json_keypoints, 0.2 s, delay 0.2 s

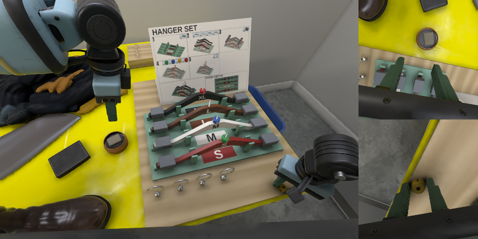R 320 -322 29, -1 0 -100, 63 78 -1, 30. L 479 160 225, -4 22 -98, 98 20 0, 48. Base. Head -2 52. Camera 196 -3 534, 61 -2 -79, -4 -100 0
{"right": {"points": [320.9, -321.5, 149.0, 304.0, -341.4, 29.3, 335.4, -302.6, 28.8]}, "left": {"points": [484.3, 133.8, 341.9, 512.9, 166.6, 225.0, 445.8, 153.2, 224.8]}, "base": [0.0, 0.0, 0.000], "head": [-0.036, 0.909]}

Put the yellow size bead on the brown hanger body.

{"right": {"points": [321.3, -321.1, 152.6, 313.8, -329.4, 32.7, 326.4, -313.9, 32.5]}}
